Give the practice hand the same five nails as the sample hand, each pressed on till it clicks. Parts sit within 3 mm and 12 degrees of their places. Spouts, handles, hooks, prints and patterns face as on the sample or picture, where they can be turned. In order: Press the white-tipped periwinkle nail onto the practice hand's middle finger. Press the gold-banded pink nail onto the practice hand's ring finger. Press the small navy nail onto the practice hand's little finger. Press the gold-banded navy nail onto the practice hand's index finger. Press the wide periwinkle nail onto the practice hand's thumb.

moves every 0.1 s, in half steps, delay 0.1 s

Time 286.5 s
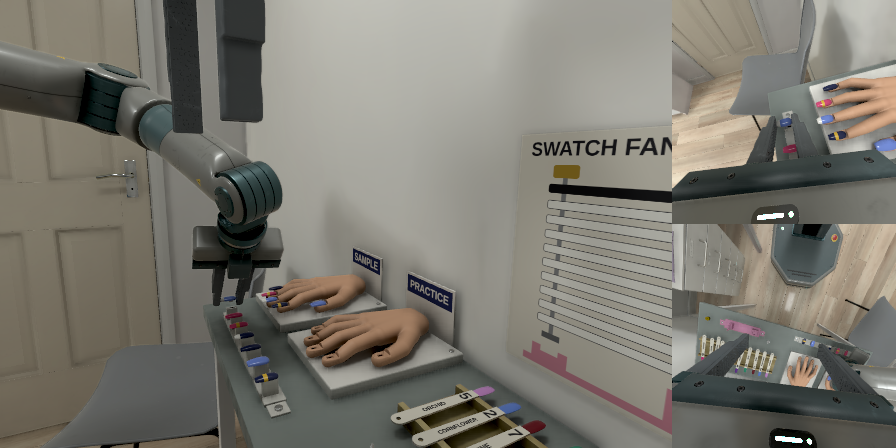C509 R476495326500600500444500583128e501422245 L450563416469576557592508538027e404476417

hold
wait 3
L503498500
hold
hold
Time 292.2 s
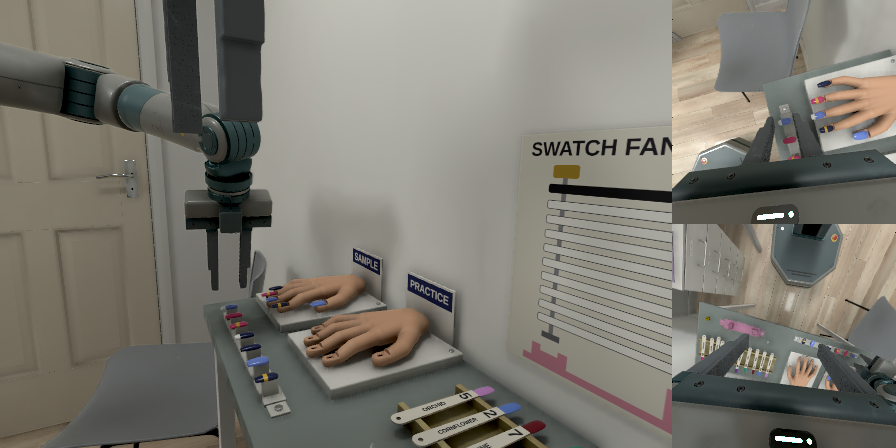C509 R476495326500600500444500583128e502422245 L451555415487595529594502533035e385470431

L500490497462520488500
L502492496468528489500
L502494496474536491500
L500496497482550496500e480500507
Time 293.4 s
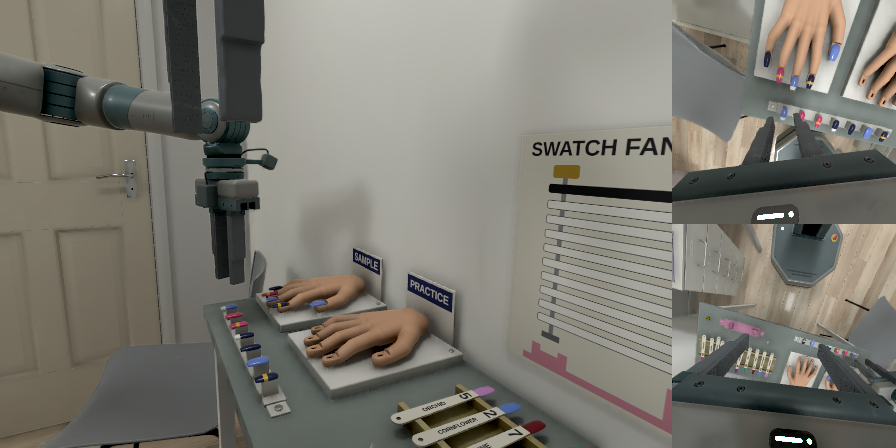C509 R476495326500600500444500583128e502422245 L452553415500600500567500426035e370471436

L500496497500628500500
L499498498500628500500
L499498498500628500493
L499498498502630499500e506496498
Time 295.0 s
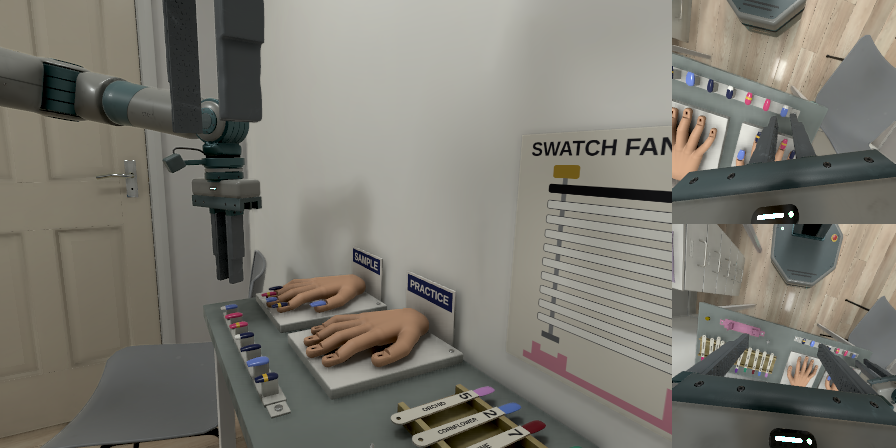C509 R476495326500600500444500583128e502422245 L452553415501600500423500564023e371469437

L500514497500552500500
L499526498500542500500
L499530498500532500500
L498530497
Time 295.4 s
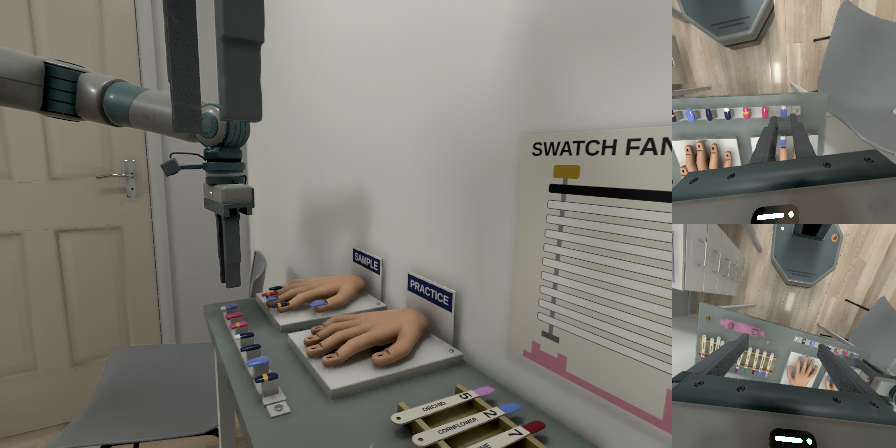C509 R476495326500600500444500583128e502422245 L452556415500600500449500586023e371469436

L499526498500508500500
L499516498
hold
hold
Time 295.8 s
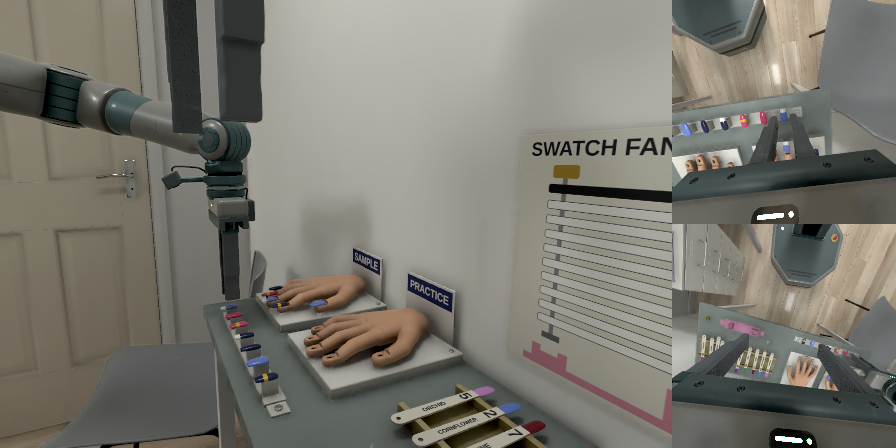C509 R476495326500600500444500583128e502422245 L452561415500600500457500590023e372472436

hold
hold
L499500498
L498510497
L498518497
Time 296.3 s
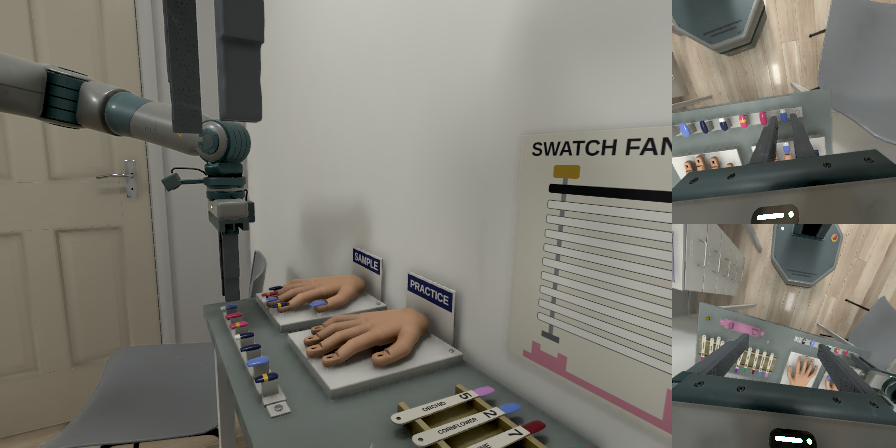C509 R476495326500600500444500583128e502422245 L452561415500600500457500590023e372472436

L498522497
L499520498502500499500
L500512500
hold
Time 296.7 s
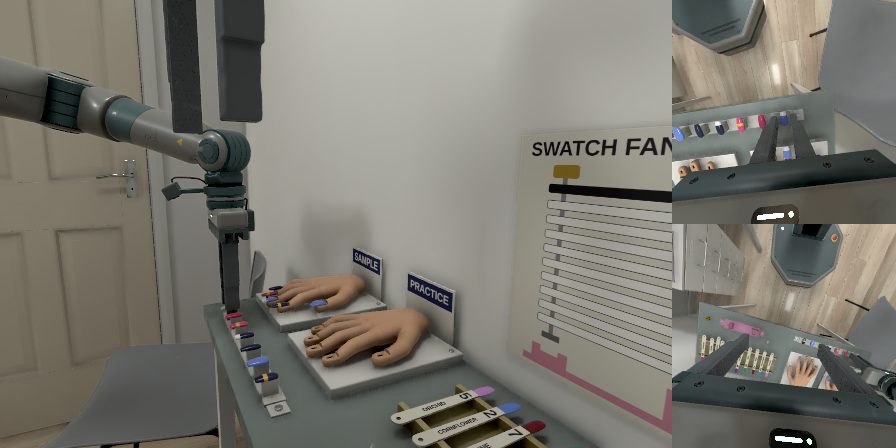C509 R476495326500600500444500583128e502422245 L452565415500600500456500590023e372474436

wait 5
L498496497
hold
hold
hold
L500498500500500500493
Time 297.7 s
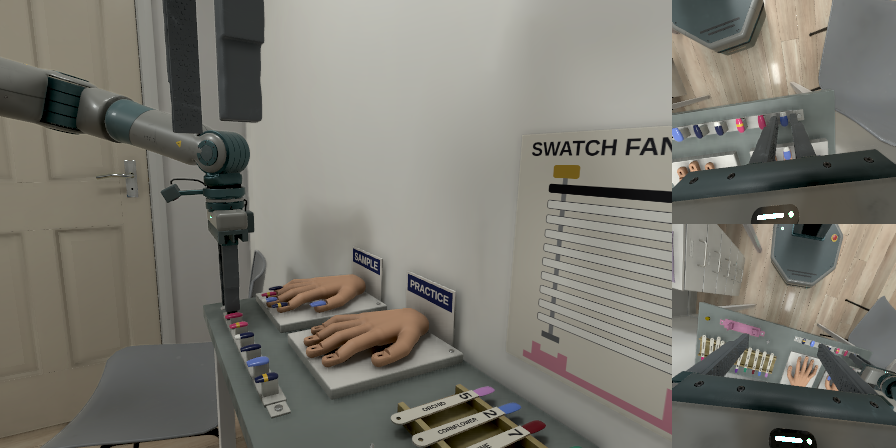C509 R476495326500600500444500583128e502422245 L452566415500600500457500590023e372474436

hold
L499498498500500500494
hold
L498498497500500500495
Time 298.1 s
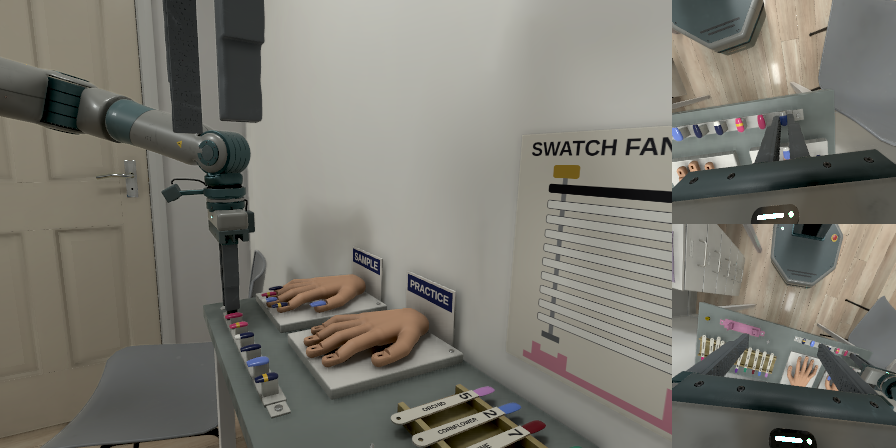C509 R476495326500600500444500583128e502422245 L452566415500600500457500590013e372474436

L499498498
L499496498
L499490498
L500480497
L511470487
L522464475
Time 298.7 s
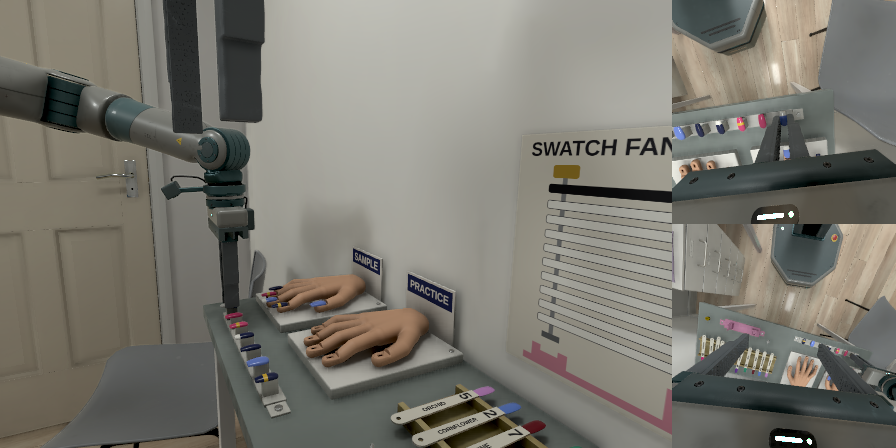C509 R476495326500600500444500583128e502422245 L452564415500600500457500590013e372474436

L539466458
L551474444e565490474
L566484431e582490464
L575490422e591496455
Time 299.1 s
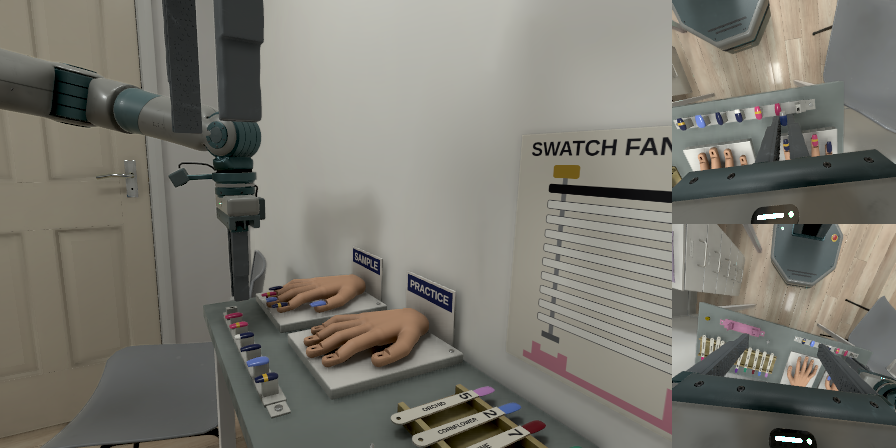C509 R476495326500600500444500583128e502422245 L459559407500600500457500590013e378471433

L580494416e597506446
L582496412
L581498413
L580500416
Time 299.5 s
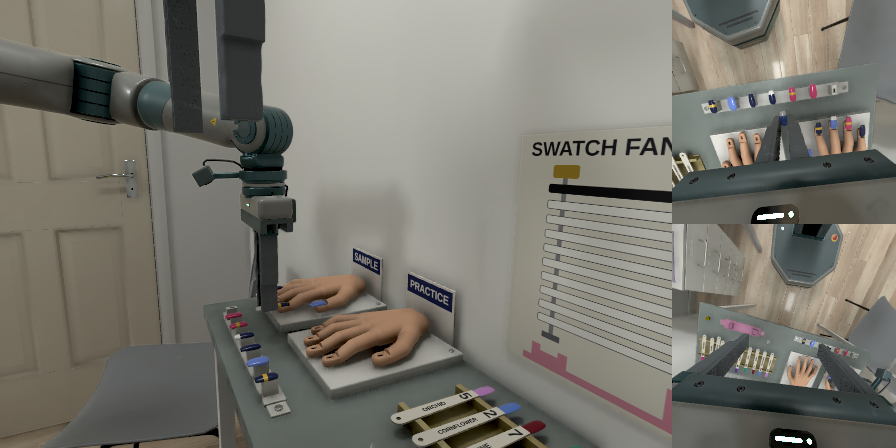C509 R476495326500600500444500583128e502422245 L474558393500600500457500590013e394471425

L573498424
L566498431
L551504447
L537514459
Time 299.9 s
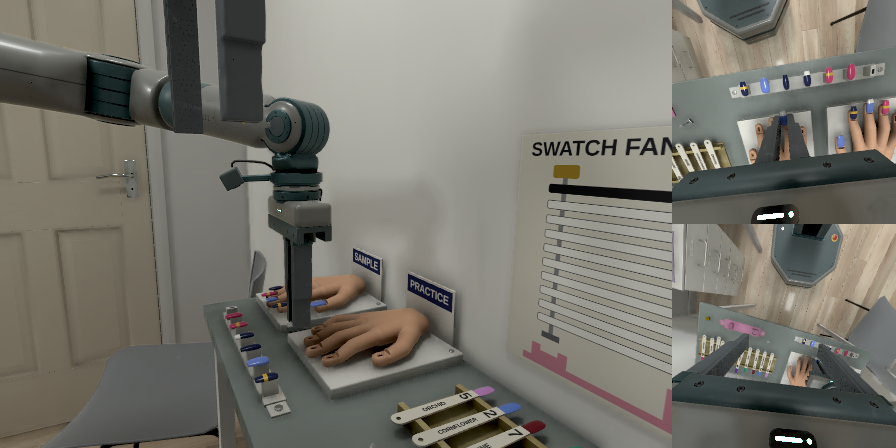C509 R476495325500600500444500583128e502422245 L487558380500600500457500590013e409473414

L518522477
L507526490
L499518498
hold
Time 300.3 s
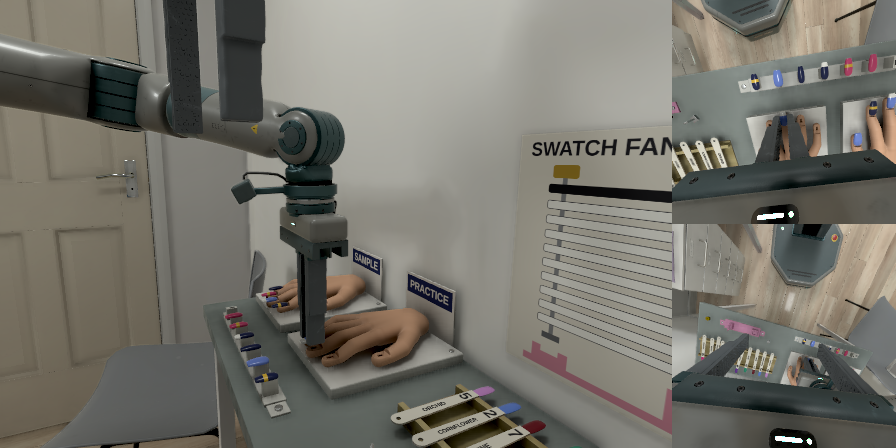C509 R476495325500600500444500583128e502422245 L491562376500600500457500590013e414475408

hold
hold
L498502501
L498508501
L498514501
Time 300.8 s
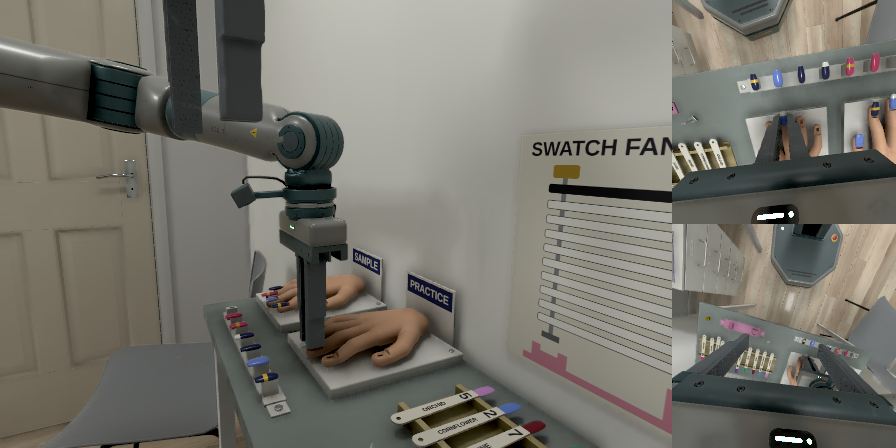C509 R476495325500600500444500583128e502422245 L491563376500600500457500590013e414476408

L498518501
L497524500
L497532500
L497538500
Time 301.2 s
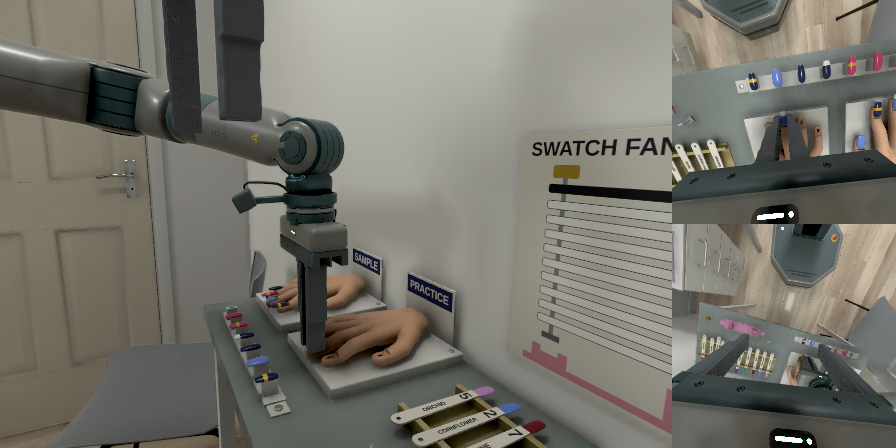C509 R476494325500600500444500583128e502422245 L491564376500600500457500590013e414477408

L497544500
hold
hold
L497530500
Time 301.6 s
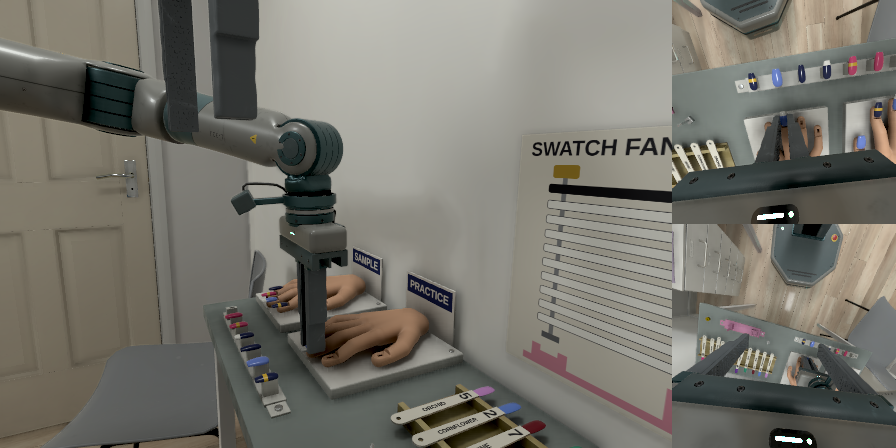C509 R475494325500600500444500583128e502422245 L491565376501600501456500590013e414478407

L497518500
L497506500
L497494500
L497492500
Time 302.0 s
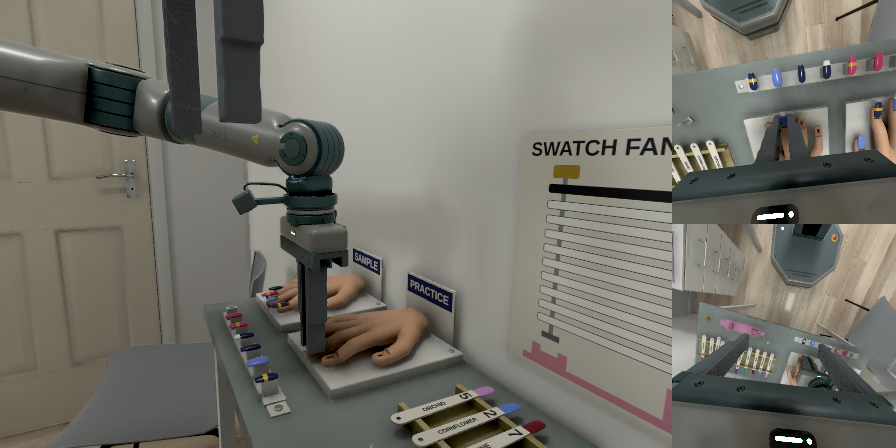C509 R476495325500600500444500583128e502422245 L491565376500600500457500590013e414478407

hold
hold
hold
hold
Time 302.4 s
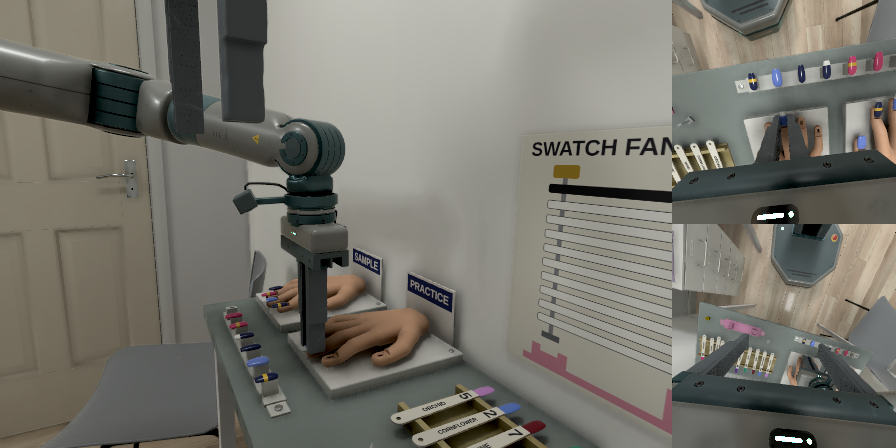C509 R476495325500600500444500583128e502422245 L491565376500600500457500590013e414477408

L497498500
hold
hold
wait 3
L497498500
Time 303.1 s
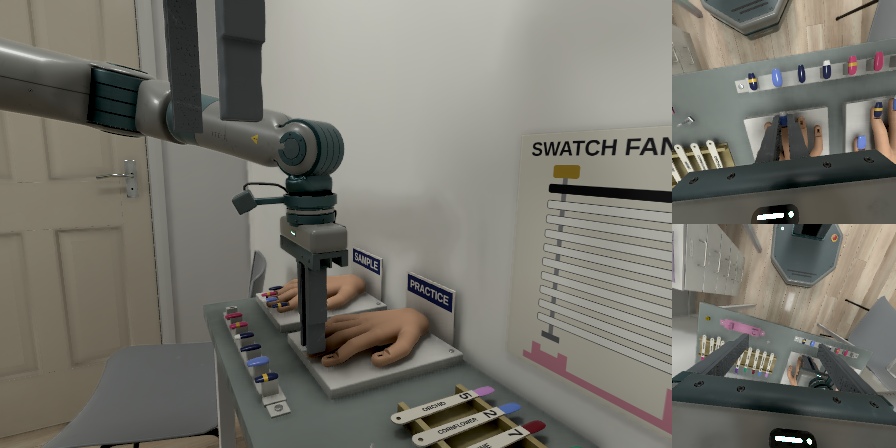C509 R476495325500600500444500583128e502422245 L491565376500600500456500590013e414477408

hold
L497498500500500500510
L497498500500500500506
hold
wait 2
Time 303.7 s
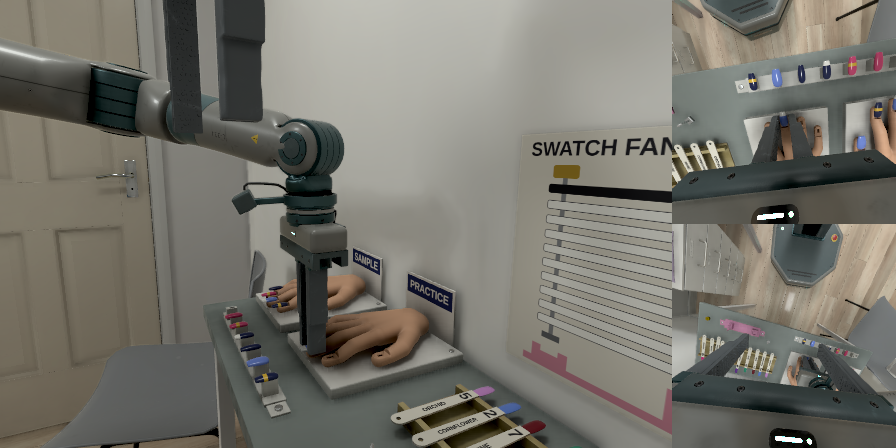C509 R476495325500600500444500583128e502422245 L491565376500600500456500590019e414477408

L497492500
L497480500500500500504
L486468508
L466462521
L437466539
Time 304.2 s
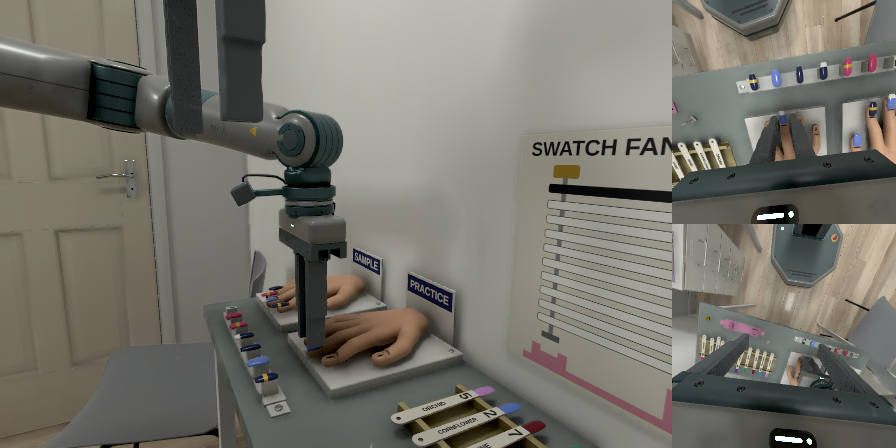C509 R476495325500600500444500583128e502422245 L490561377500600500457500590023e413476409

L413476557
L394490568
L390502573
L399512564
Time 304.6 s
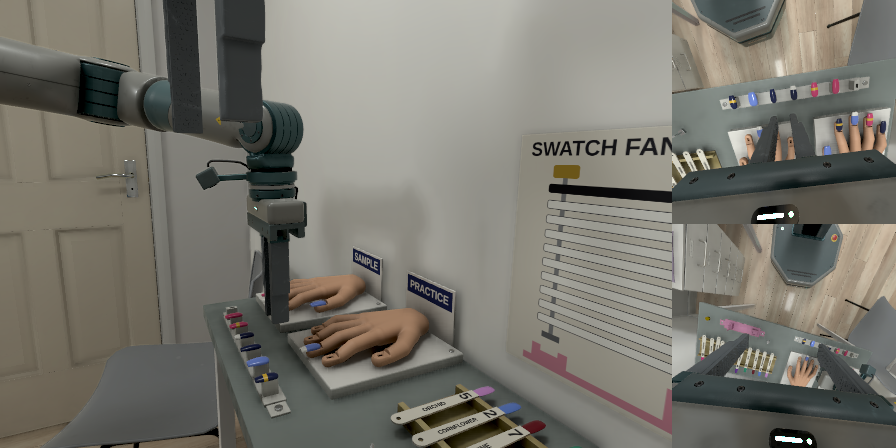C509 R476495325500600500444500583128e502422245 L475558387501600500456500590023e401472420

L417518552
L444522535
L471526518
L491526504
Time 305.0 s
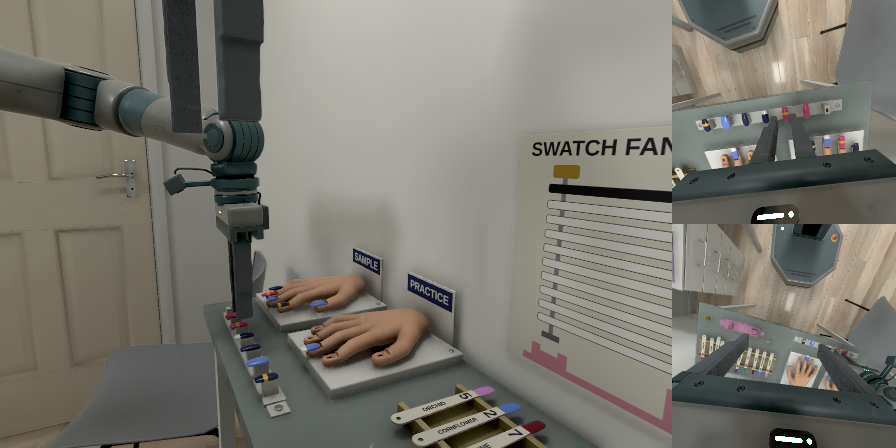C509 R476495326500600500444500583128e502422245 L461561396501600500456500590023e386473430

L499524498
L499514498
hold
hold
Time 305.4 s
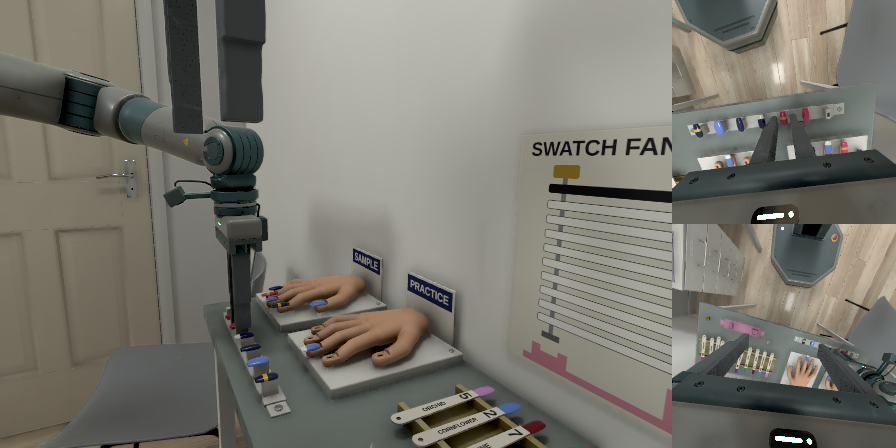C509 R476495326500600500444500583128e502422245 L461565396500600500456500590023e385476430

L499500498
hold
hold
hold
L499498498500500500493
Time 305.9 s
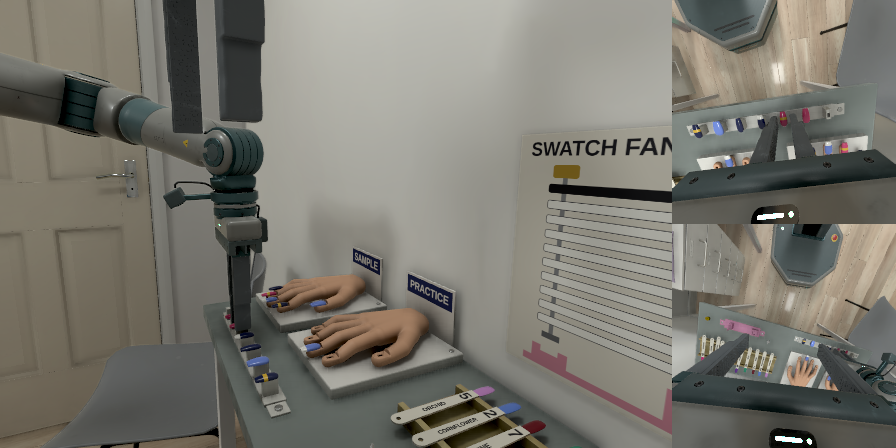C509 R476495326500600500444500583128e502422245 L461566396500600500456500590023e385476430

hold
hold
L499498498500500500494
hold
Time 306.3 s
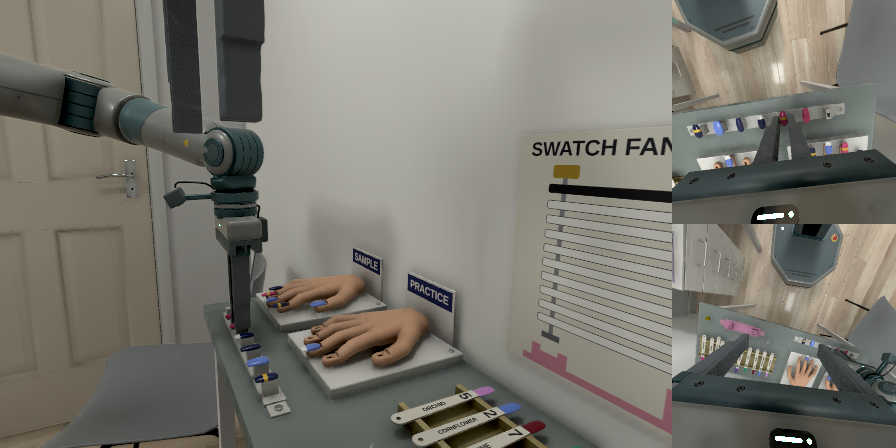C509 R476495326500600500444500583128e502422245 L461566396500600500456500590012e385476430

L499498498500500500496
hold
L497498500500500500496
L497496500
L497488500
L502478496
L519470489
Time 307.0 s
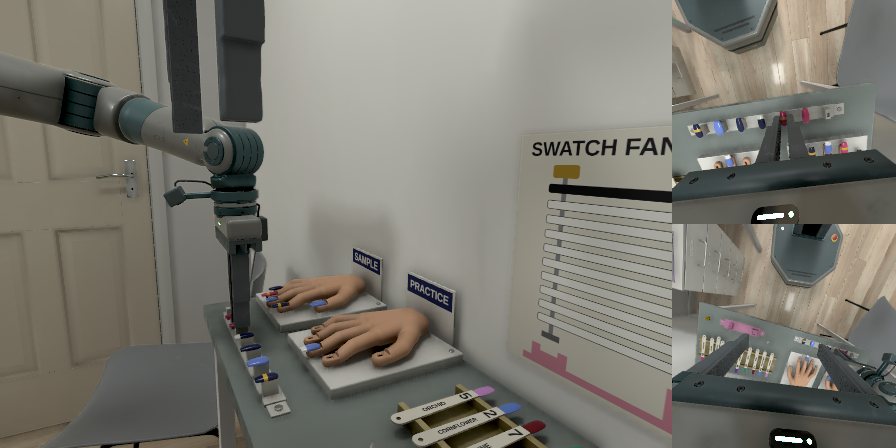C509 R476495326500600500444500583128e502422245 L461565396500600500456500590012e385476430

L541466478
L570468468
L590472461
L600482454
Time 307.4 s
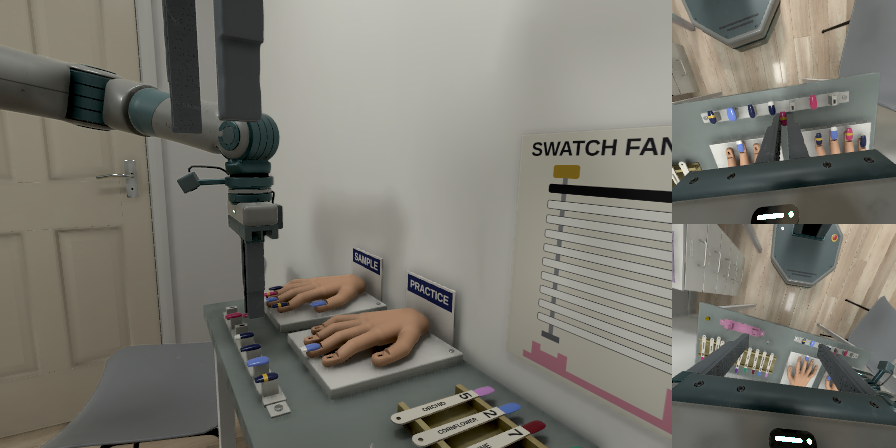C509 R476495326500600500444500583128e502422245 L469559393500600500457500590012e391474427

L598494455
L583506461
L562514471
L534522483
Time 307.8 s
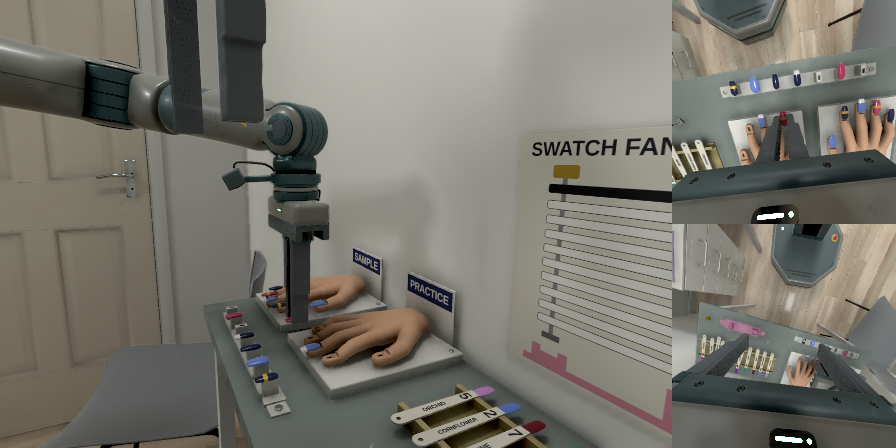C509 R476495325500600500444500583128e502422245 L484559386499600500456500590012e407474416

L513524494
L500516500
hold
hold
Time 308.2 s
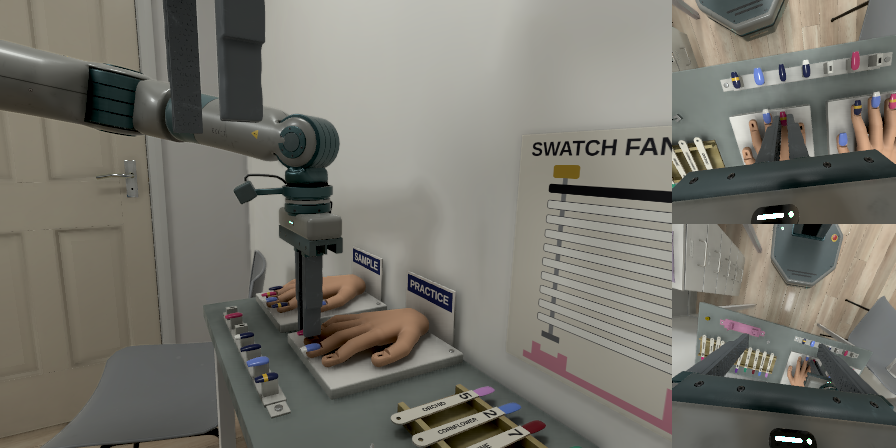C509 R476495325500600500444500583128e502422245 L489563384500600500456500590012e410477412

hold
L499504498
L499510498
L499516498
L499518498
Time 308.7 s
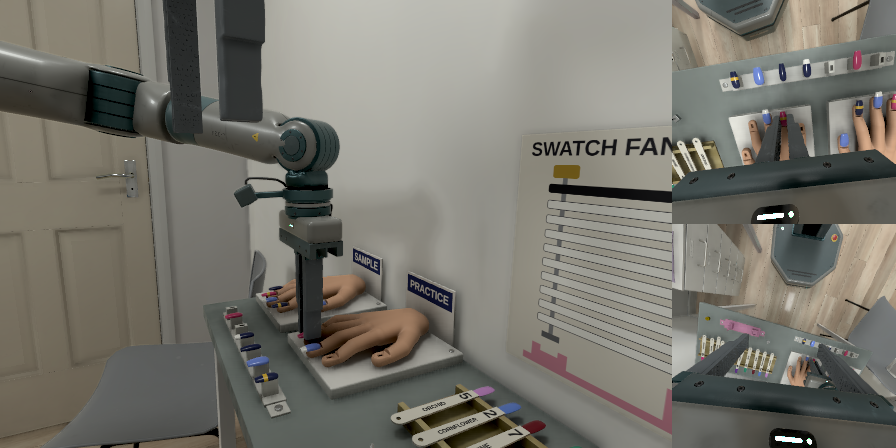C509 R476495325500600500444500583128e502422245 L489564384500600500456500590012e410477411

L499522498
L497528500
L497534500
L497536500
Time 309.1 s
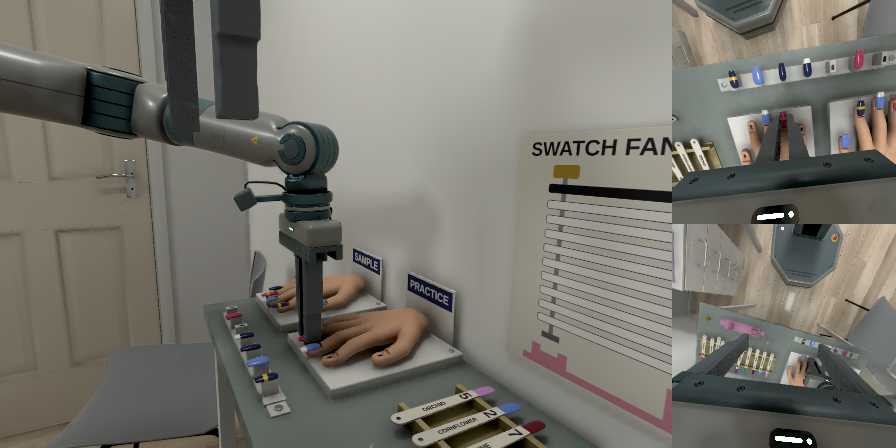C509 R475494325500600500444500583128e502422245 L489565384500600500456500590012e411478411

L497526500
L497516500e499502498
L497504500
L497496500500500500500
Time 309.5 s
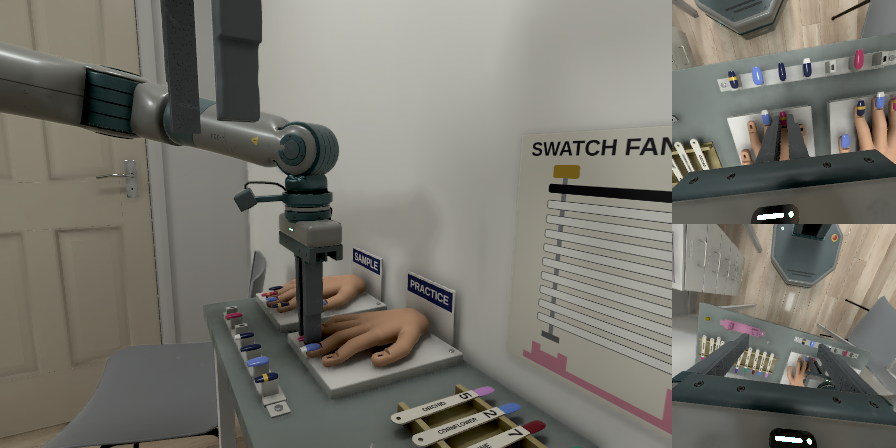C509 R475495325500600500444500583128e502422245 L489565384500600500456500590012e411478411

L497492500
hold
hold
hold
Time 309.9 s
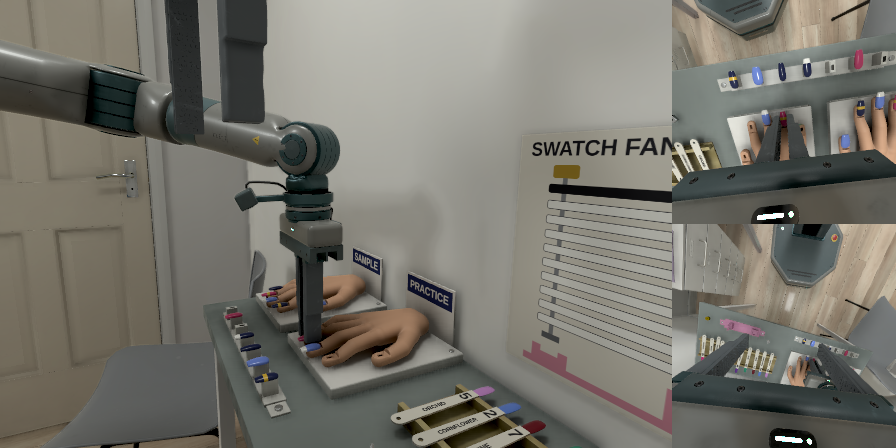C509 R476495326500600500444500583128e502422245 L489565384500600500456500590012e411477411

hold
L497498500
hold
hold
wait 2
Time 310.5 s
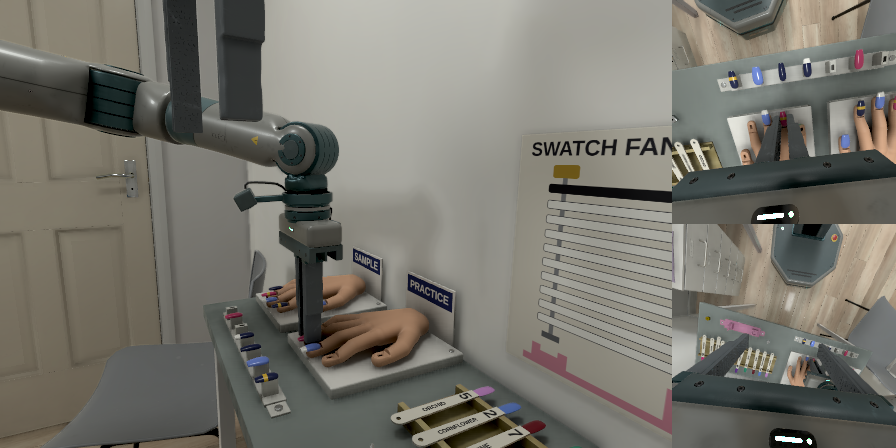C509 R476495325500600500444500583128e502422245 L489565384500600500456500590012e411477411

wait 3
L497498500500500500510
L497498500500500500506
hold
hold
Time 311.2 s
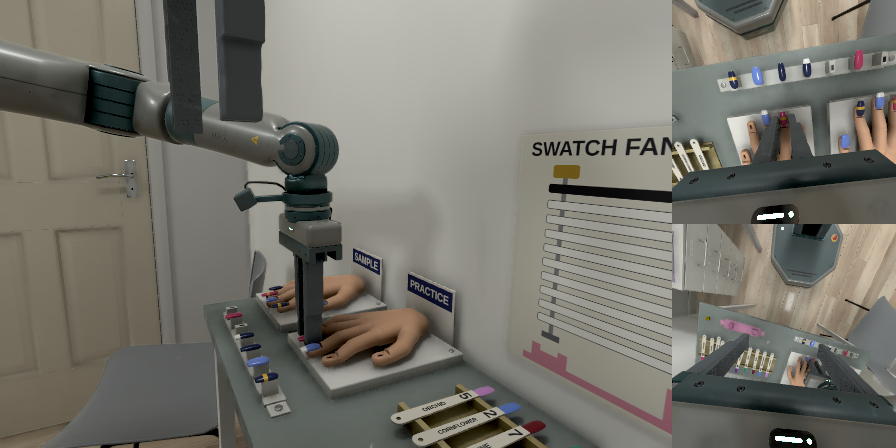C509 R476495325500600500444500583128e502422245 L489565384500600500456500590018e410477411

hold
L499492498
L499480498500500500503
L476470490
L438466478
L405476469
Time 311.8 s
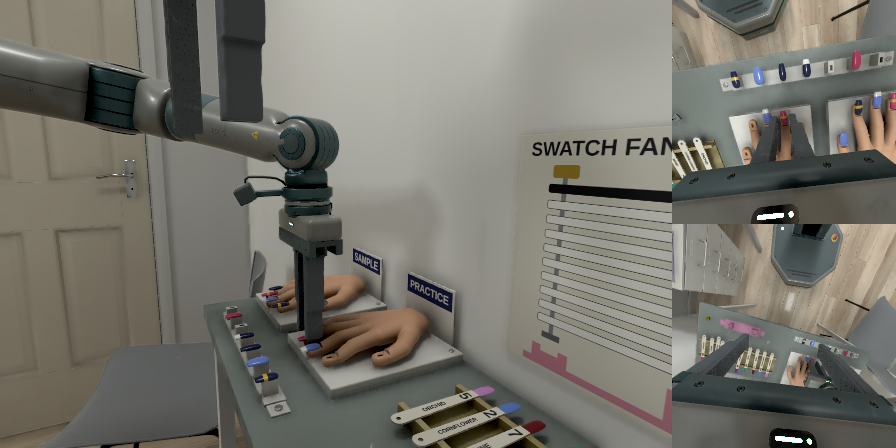C509 R476495325500600500444500583128e502422245 L489563384500600500456500590021e410476412

L391494464
L410514470
L447526481
L481528494
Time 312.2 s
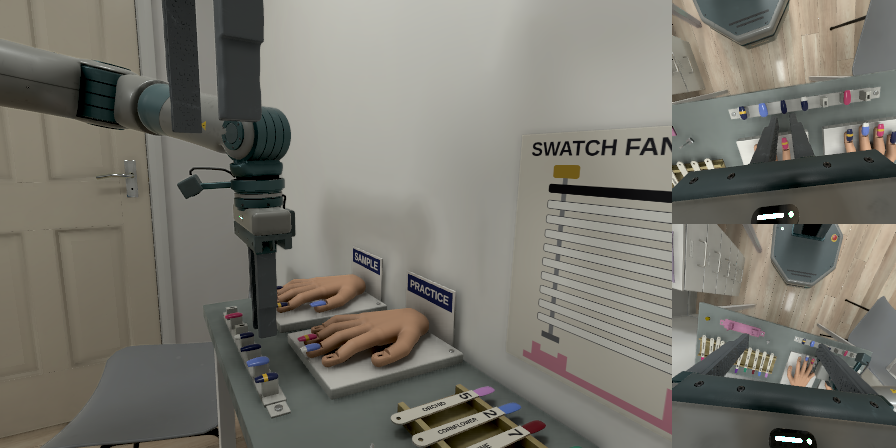C509 R475495325500600500444500583128e502422245 L472561378501600501457500590021e400474420

L496524498
L499516498
hold
hold
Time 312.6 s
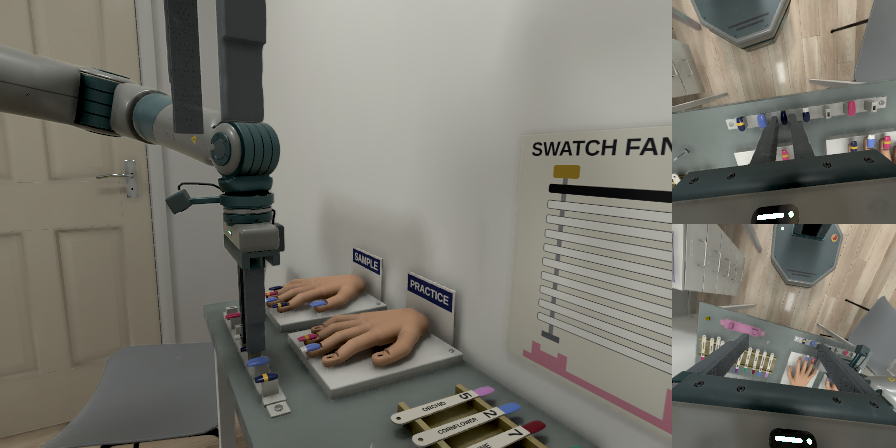C509 R476495326500600500444500583128e502422245 L470565377500600500456500590021e400477421

L497498500
hold
L497498500500500500493
hold
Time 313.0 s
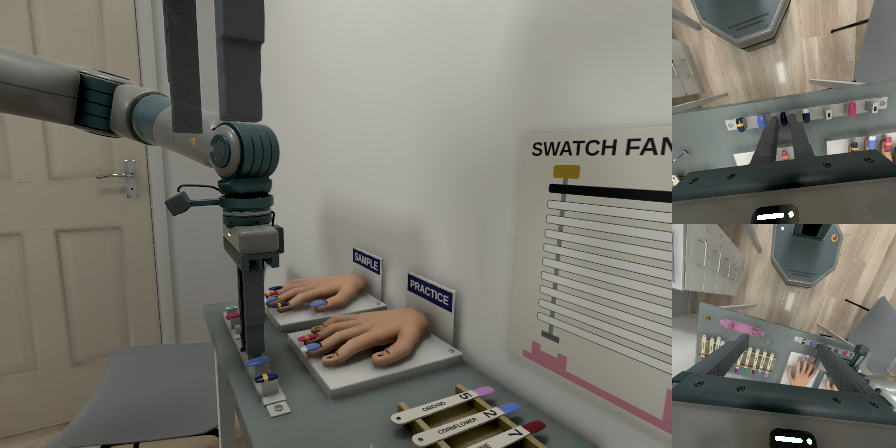C509 R476495325500600500444500583128e502422245 L470566377500600500456500590021e400477421

hold
L499498498500500500495
hold
L500498500500500500496
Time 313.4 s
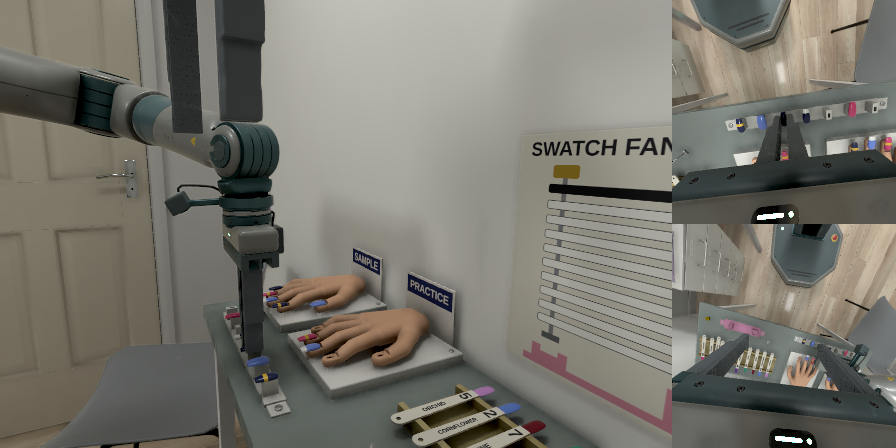C509 R476495325500600500444500583128e502422245 L470566377500600500456500590011e400477421

hold
hold
L497498500502500499504
L499492498
L499484498
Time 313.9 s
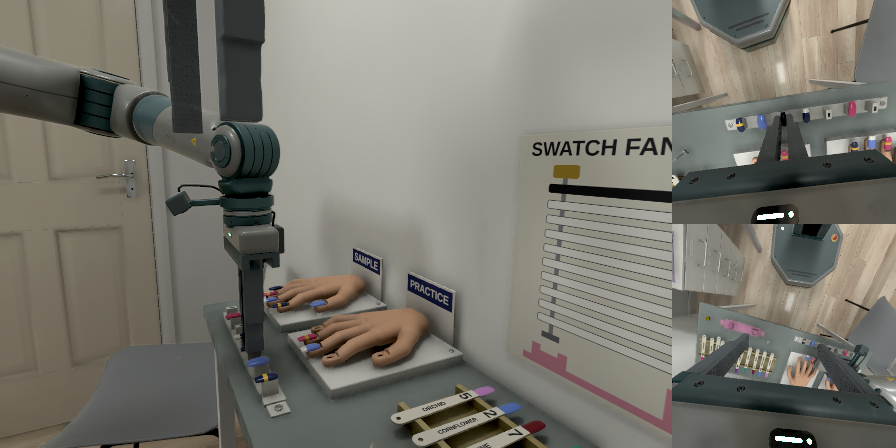C509 R476495325500600500444500583128e502422245 L470566377500600500456500590010e400477421

L513474511
L534468527
L561468548
L584472563
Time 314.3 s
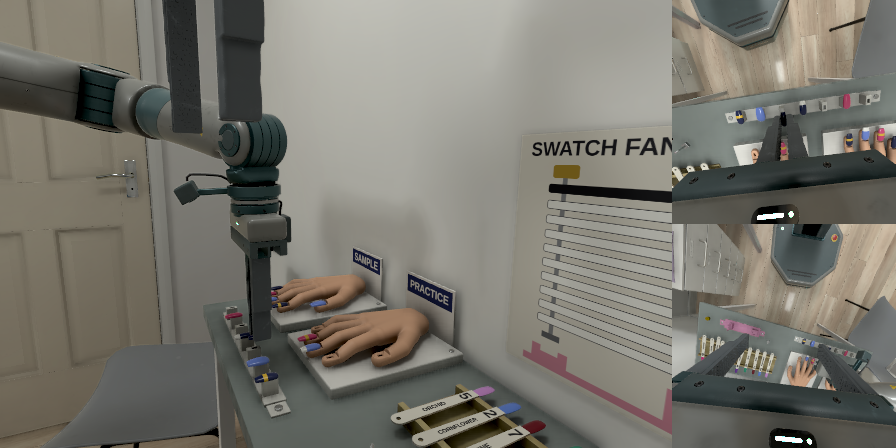C509 R476495325500600500444500583128e502422245 L473561380500600500456500590010e400475420

L589484567
L580500561
L554516542
L529524524
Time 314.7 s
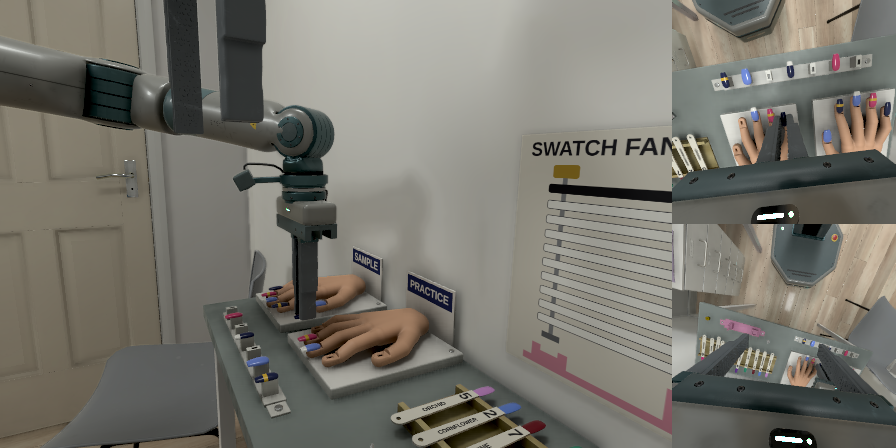C509 R476495325500600500444500583128e502422245 L488560391499600500456500590010e407474415

L509522509500500497500
hold
hold
hold
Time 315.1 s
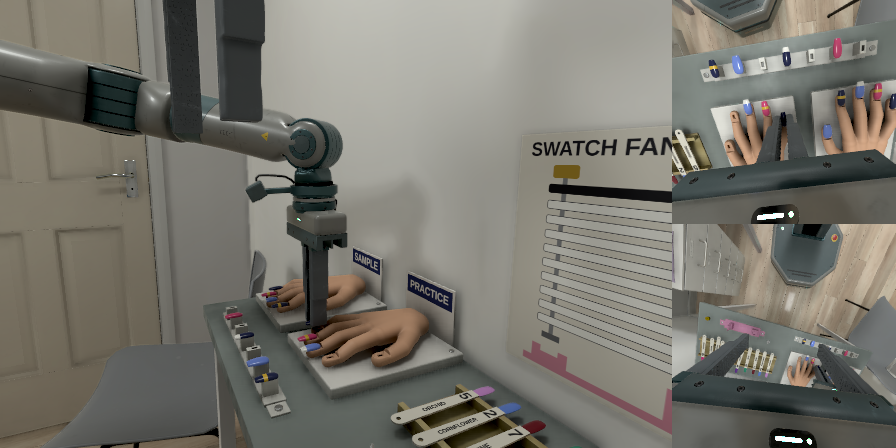C509 R476495325500600500444500583128e502422245 L491563393500600500456500590010e409477413

hold
L496504498
L496508498
L496514498
L499518498
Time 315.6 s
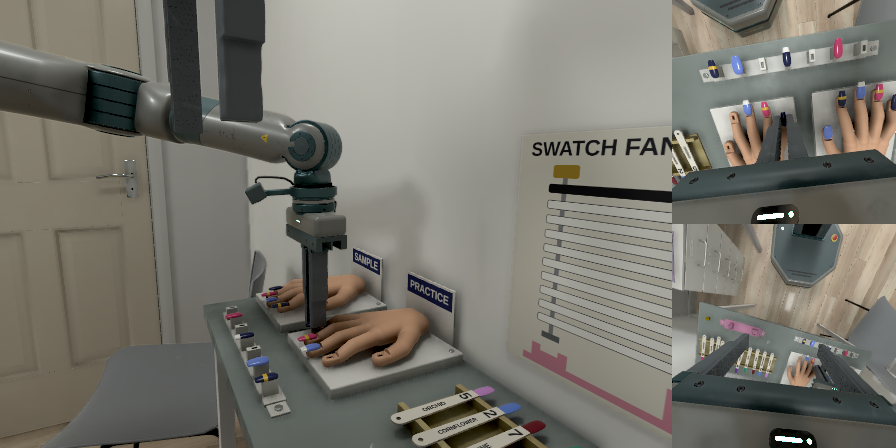C509 R476495325500600500444500583128e502422245 L491564393500600500456500590010e409477413

L497522500
L497528500
L497534500
L497536500
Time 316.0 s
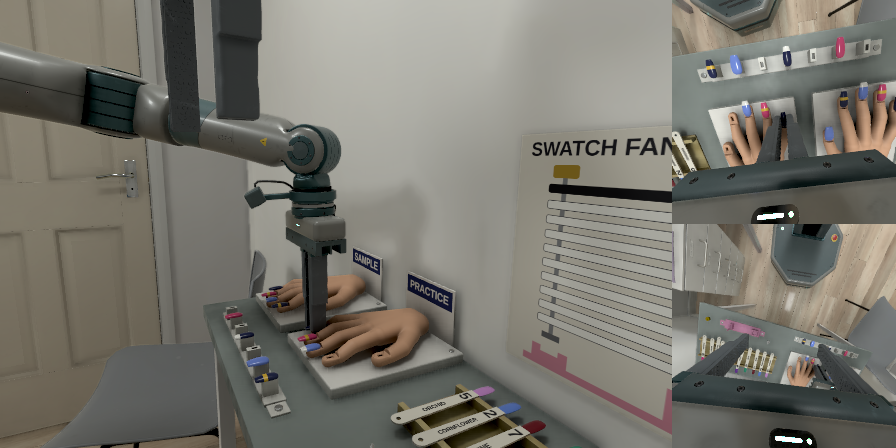C509 R475494325500600500444500583128e502422245 L491565393501600500456500590010e409478412

L497528500
L497516500
L497506500
L496496498
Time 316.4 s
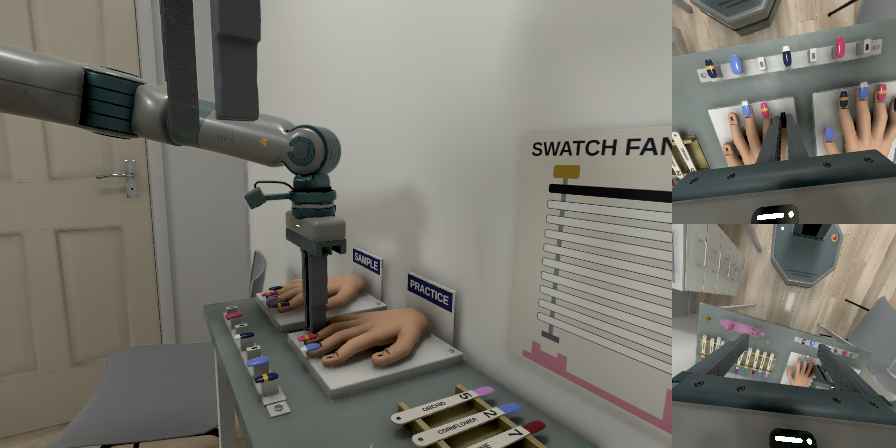C509 R475495325500600500444500583128e502422245 L491565393501600500456500590010e410478412

L496494498
hold
hold
hold
